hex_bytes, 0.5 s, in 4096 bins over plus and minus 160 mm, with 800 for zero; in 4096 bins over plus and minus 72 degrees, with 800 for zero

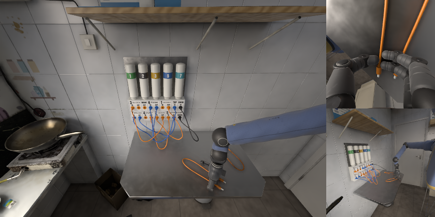R 297 769 392, 7 100 -4, 59 0 81, 4, tips 0 -15 159, 15 12 159, -15 11 160. Base. Head 7 31. Camera 772, 0 51 86, 100 0 0

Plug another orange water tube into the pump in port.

8048057FE800800800FF280080D7F48007E67FF8007F07F9800800800800800
